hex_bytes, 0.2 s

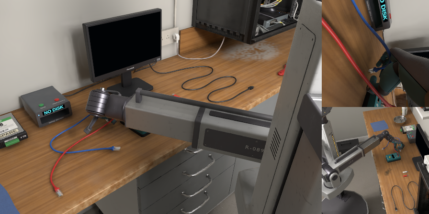R -198 617 884, 38 81 44, -70 -7 71, 14, tips 17 25 104, 17 70 105, 6 36 87, -8 31 78, -18 32 70. Camera 636, 0 54 84, 100 0 0

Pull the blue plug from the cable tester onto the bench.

75781368A800800800DA6800800800800800800800800800800800800800800800
